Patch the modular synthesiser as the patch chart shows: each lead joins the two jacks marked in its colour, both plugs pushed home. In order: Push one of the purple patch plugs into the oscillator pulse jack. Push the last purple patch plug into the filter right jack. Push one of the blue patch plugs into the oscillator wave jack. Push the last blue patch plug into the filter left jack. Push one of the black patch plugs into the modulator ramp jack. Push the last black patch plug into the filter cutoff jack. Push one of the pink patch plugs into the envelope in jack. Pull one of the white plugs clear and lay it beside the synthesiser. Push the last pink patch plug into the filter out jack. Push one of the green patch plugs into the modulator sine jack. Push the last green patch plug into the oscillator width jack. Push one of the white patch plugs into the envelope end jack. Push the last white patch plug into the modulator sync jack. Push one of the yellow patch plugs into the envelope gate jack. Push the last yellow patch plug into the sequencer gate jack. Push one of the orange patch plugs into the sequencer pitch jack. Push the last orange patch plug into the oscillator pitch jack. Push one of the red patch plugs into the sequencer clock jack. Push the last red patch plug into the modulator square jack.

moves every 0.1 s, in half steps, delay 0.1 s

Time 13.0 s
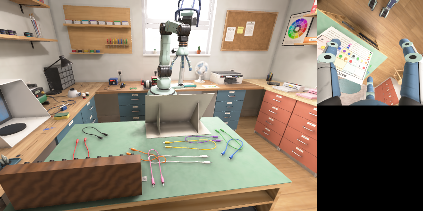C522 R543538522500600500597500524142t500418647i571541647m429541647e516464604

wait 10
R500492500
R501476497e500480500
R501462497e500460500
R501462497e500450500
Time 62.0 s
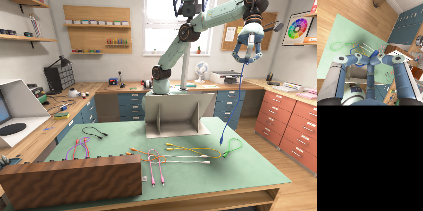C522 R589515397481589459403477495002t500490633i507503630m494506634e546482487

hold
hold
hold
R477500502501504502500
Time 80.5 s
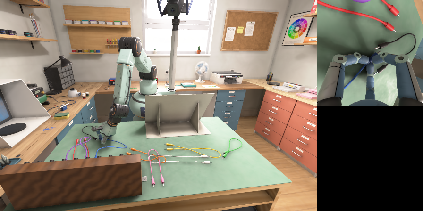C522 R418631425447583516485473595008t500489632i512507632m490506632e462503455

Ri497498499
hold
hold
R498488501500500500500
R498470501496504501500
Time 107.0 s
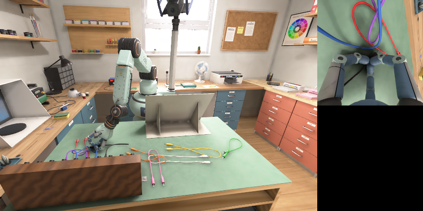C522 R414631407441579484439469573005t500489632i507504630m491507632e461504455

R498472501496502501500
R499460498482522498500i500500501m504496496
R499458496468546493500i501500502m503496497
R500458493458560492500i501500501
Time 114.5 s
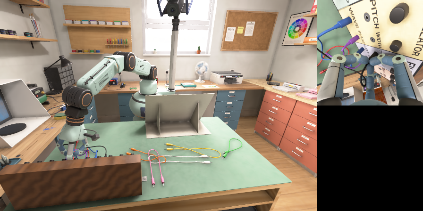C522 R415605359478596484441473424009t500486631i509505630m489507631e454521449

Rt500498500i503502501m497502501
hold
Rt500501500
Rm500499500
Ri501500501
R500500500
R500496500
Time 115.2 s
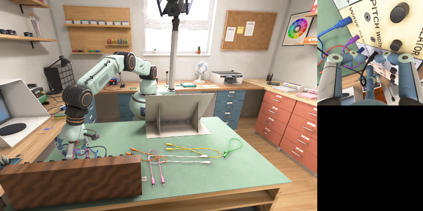C522 R415605359478596483441473424024t500480633i517510632m482510632e454521449

R506478501
R512456504497500499500
R520432511493504500500
R531422517493506500500
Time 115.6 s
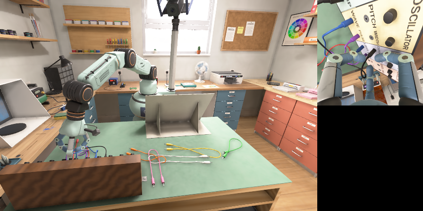C522 R417599360478596482441472424025t500480633i518510633m482510632e454517451

R560440519494504499500
R587470520498500497500i499500500
R603492519499498496500t500504498i495497497m505498497
R606502516500496493500t500501500i499500500m501500500
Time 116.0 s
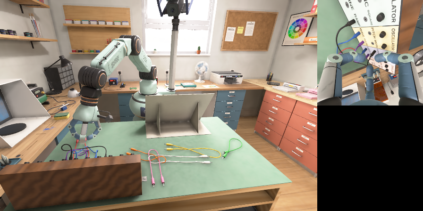C522 R431588364478595478439470427024t500480633i517510633m482510632e462501457

R605508515500496493500t500505498i493496496m507497497
R605510515498496494500t500499501i501500501m499501501
R606512516498496494500t500503498i495497497m504497497
R605510515498494494500t500498501i503502502m498501502
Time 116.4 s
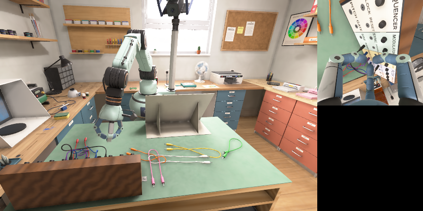C522 R455590367483596476440471425016t500483632i513508631m486508631e472493460

R605510515497494495500t500499501
R605510515497494495500i503502502
R603512516497494492500
R602512514495494493500
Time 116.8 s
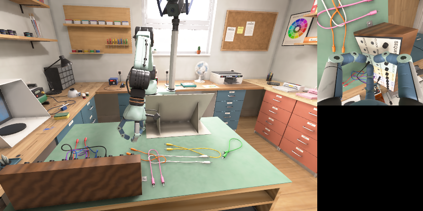C522 R478592371487596473443471423019t500482632i515509632m485509632e481490462

R598512515495494493500
R590510513497494492500
R570508510498494494500
R548506506501494497500
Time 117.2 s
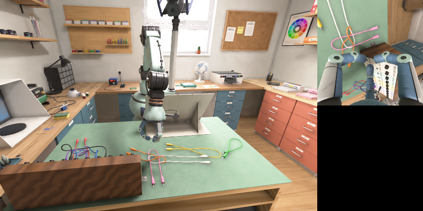C522 R498594374493595470445471422019t500482632i515509632m485509632e489488464

R524502503
hold
hold
hold
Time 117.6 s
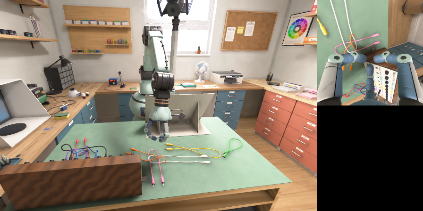C522 R503595374494595470446472421019t500482632i515509632m485509632e492488465

B500498500
B500492500
B501484500
B501477500
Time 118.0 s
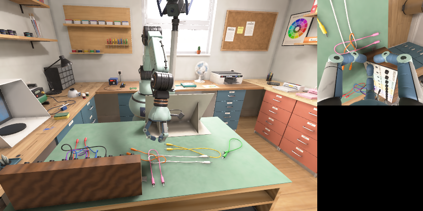C522 R501595374494595470446472421019t500482632i515509632m485509632e491488464

R496502498 B501472500
B501470500
B501471501
B501474501
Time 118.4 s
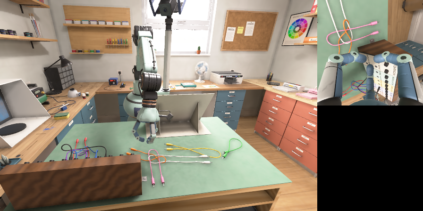C522 R489595372494595470446472421019t500482632i515509632m485509632e480489462

B500480500
B500488500
hold
hold
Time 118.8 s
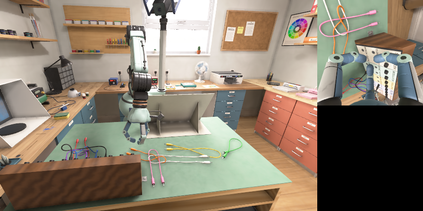C522 R481595371495595470446472420019t500482632i515509632m485509632e471489461

hold
hold
hold
hold
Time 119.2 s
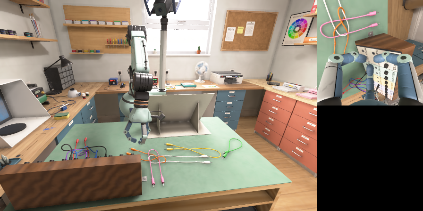C522 R482595371494595470446472420019t500482632i515509632m485509632e471489461

hold
R524500500499496498500
R548500499498496497500
R571510497489506488500
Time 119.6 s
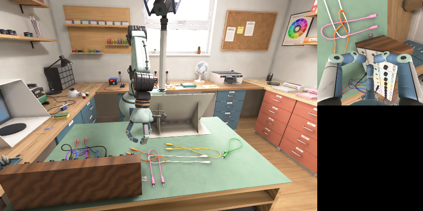C522 R485595371496595470447472420019t500482632i515509632m485509632e471489461

R584526495481520479500
R573554483481530472500
R554576470482532471500
R534590464490524478500
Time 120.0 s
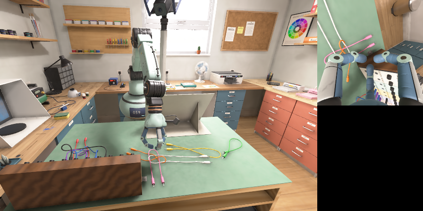C522 R501603368505591459431473433019t500482632i515509632m485509632e477492460

R519588467495514486500
R508572477498508494500
R503548486
R500522493
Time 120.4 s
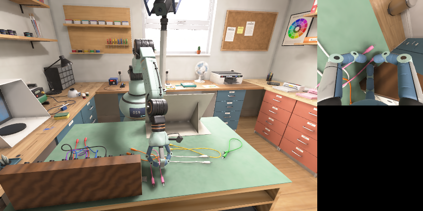C522 R506620362508589456422477441019t500482632i515509632m485509632e481505452

R501508497
hold
hold
R503514493500502500500
R507526485500504500500
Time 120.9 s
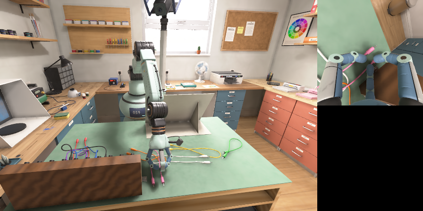C522 R506622361508589455422477441019t500482632i515509632m485509632e481508450

R507532485500504500500
R505526489500504500500
R503522493
R502522496
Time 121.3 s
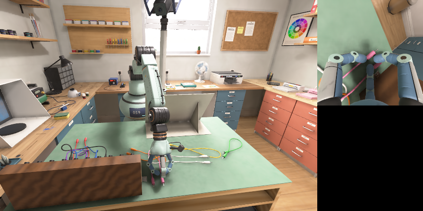C522 R507628358506589455421477444019t500482632i515509632m485509632e482514448

R502520499
R500518500
hold
R498508501
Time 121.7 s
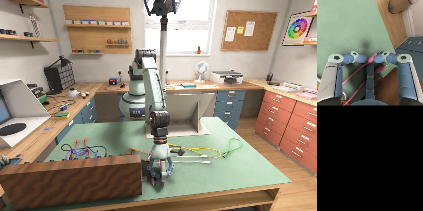C522 R507631358506589455420477444019t500483632i515509632m485509632e483517447

Rt500499501
Ri500500501m499500501
Rm498500501
hold
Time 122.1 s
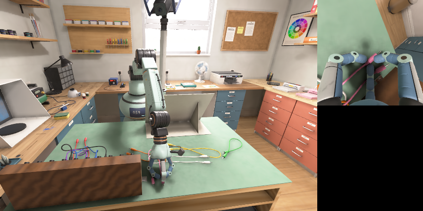C522 R507631358506589455420477444019t500483632i515509632m485509632e483517447

hold
Rt500504501i497498501m503497501
hold
R500506500t500504500i496498500m504497500
Rt500505500i496498500m504497500
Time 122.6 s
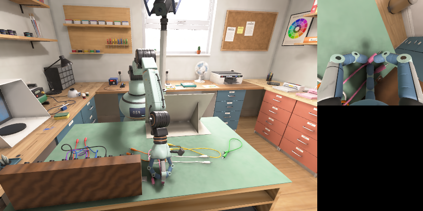C522 R507631358506589455420477444015t500486633i515509632m487507633e483517447

Rm505497500
Rt500499500i496497500m500500499
Rm500500499
Ri496497500
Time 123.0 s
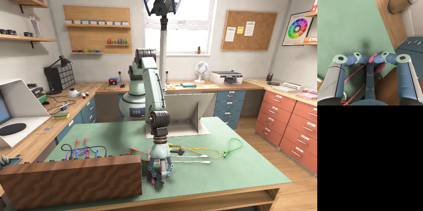C522 R507631358506589455420477444011t500488633i514509633m489506634e483517447

hold
Rt500502499i499499499m503499498
Rt500504498i496498498m506497496
hold
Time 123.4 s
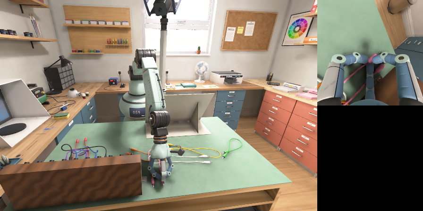C522 R507631358506589455420477444011t500487632i512507632m488507633e483517447

Rt500503498i496498498
Rt500504498i496497499m506496496
Rt500504497i496497498m507495495
Rt500505497i496497499m507495495
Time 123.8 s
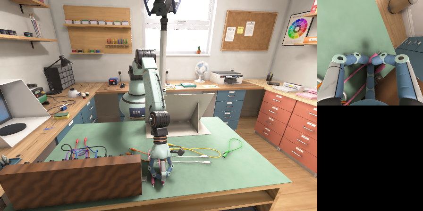C522 R507631358506589455420477444008t500488632i510506629m490507632e483517447

Ri495497499m508494494
Rt500506497i495497499m509494494
Rt500507496m509493493
R500502500i496497499m510493492
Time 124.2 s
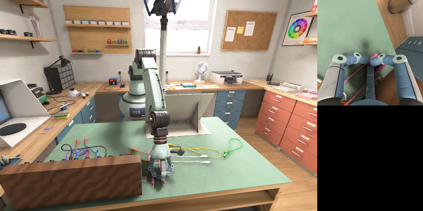C522 R507631358506589455420477444005t500489632i507504627m490507633e483517447

R501482502499500498500t500508495
R503454505t500506496m508494494
R506424508502502503500t500504498i500500502m505496497
R506402513507504507500
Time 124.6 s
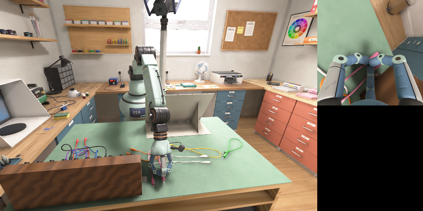C522 R508625359506589455420477444002t500490632i506503628m492506632e483513448

R508392511510506508500m506495496
R508390511513508508500t500505497i499499500
R508390511513510508500i498499500m507495495
R506388513513510508500
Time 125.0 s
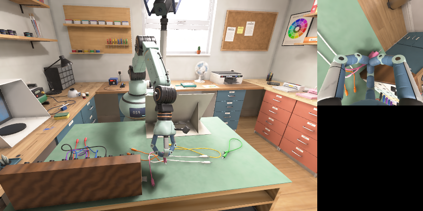C522 R509602361499592461419477446002t500490633i506503629m492506633e483501455

R506390513512510506500
R506388513511510505500
R504388512511510505500
R502390513509510503500
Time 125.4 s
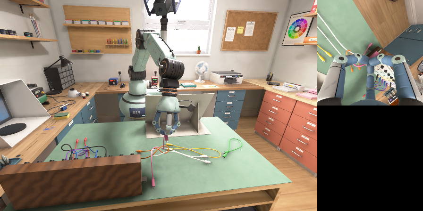C522 R510578365493595468416477451002t500490633i506503629m492506633e483493461

R502388513508508502500
R500390514504508499500
R497390514498504497500
R499392516491502497500
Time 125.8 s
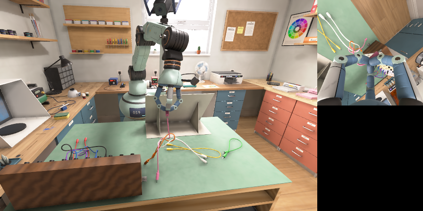C522 R510554368491596472413479455002t500490633i506503629m492506633e483488464

R499396516487500495500
R500400514485498493500
R499404513484498494500
R499408513484500494500
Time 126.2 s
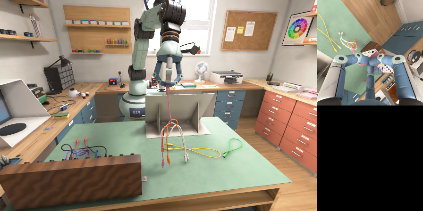C522 R510531371495593462413478457002t500490633i506503629m492506633e480479473

R499420513488500494500
R500434510492500496500
R501464504
R501488502
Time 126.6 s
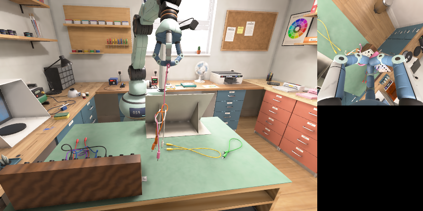C522 R510515373499589455412478459002t500490633i506503629m492506633e477473480

hold
hold
hold
hold
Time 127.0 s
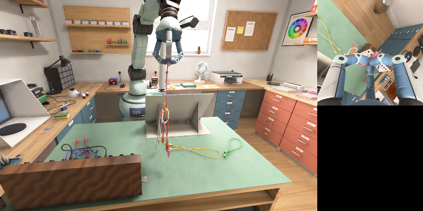C522 R510515373498589455412478459002t500490633i506503629m492506633e477473480

hold
hold
hold
hold
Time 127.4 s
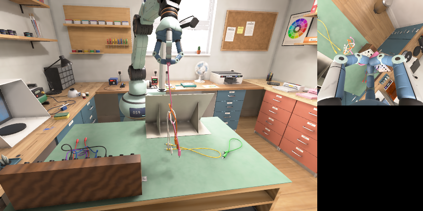C522 R510515373498589455412478459002t500490633i506503629m492506633e477473480

hold
hold
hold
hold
